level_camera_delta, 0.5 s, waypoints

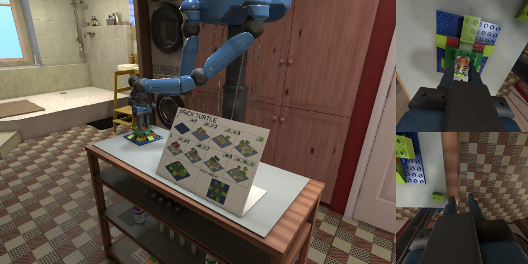R -390 478 1506, 0 100 0, -88 0 47, 31. L -307 469 1295, 0 100 0, 71 0 71, 35. Base. Camera 554, 0 36 93, 100 0 0

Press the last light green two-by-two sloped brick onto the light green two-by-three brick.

R570518475500545499500 L550483447500500500500 B500500500
